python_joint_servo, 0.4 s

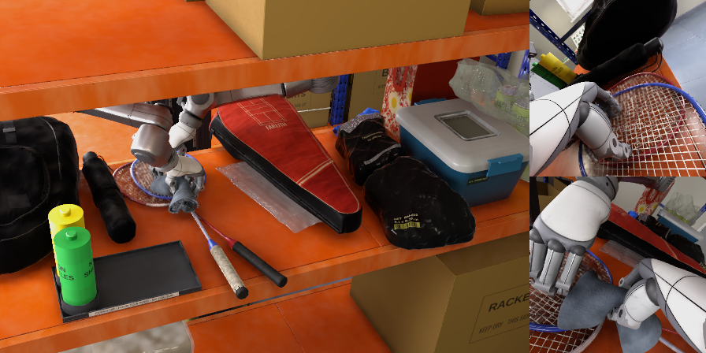R joints 68 68 -70 104 122 -63 -52, 564 -228 39, -14 -1 -99, -8 100 0, 12, tips 15 28 135, 27 55 136, 7 57 138, -11 55 131. L joints 85 18 -90 115 46 -52 58, 435 -226 31, 0 -1 -100, -31 95 -1, 62, tips 12 -11 134, 25 -89 135, 6 -89 135, -11 -91 132. Torso joints 691. Base. Camera 1938 -735 1064, -73 40 -55, 45 89 5
right.servo_j([1.189, 1.184, -1.216, 1.822, 2.130, -1.103, -0.903])
right.gripper.move(0.012)
right.move_thumb(0.015, 0.028, 0.135)
right.move_index(0.027, 0.055, 0.136)
right.move_middle(0.007, 0.057, 0.138)
right.move_ring(-0.011, 0.055, 0.131)
left.servo_j([1.484, 0.312, -1.579, 2.009, 0.799, -0.900, 1.013])
left.gripper.move(0.062)
left.move_thumb(0.012, -0.011, 0.134)
left.move_index(0.025, -0.089, 0.135)
left.move_middle(0.006, -0.089, 0.135)
left.move_ring(-0.011, -0.091, 0.132)
torso.move(0.691)
base.move(0.000, 0.000, 0.000)

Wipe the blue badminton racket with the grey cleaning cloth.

right.servo_j([1.179, 1.256, -1.257, 1.961, 1.976, -0.898, -0.645])
right.gripper.move(0.000)
right.move_thumb(0.022, 0.080, 0.110)
right.move_index(0.017, 0.027, 0.121)
right.move_middle(0.005, 0.037, 0.127)
right.move_ring(-0.011, 0.049, 0.128)
left.servo_j([1.483, 0.309, -1.585, 2.002, 0.806, -0.899, 1.008])
left.gripper.move(0.061)
left.move_thumb(0.012, -0.012, 0.133)
left.move_index(0.025, -0.090, 0.135)
left.move_middle(0.007, -0.091, 0.136)
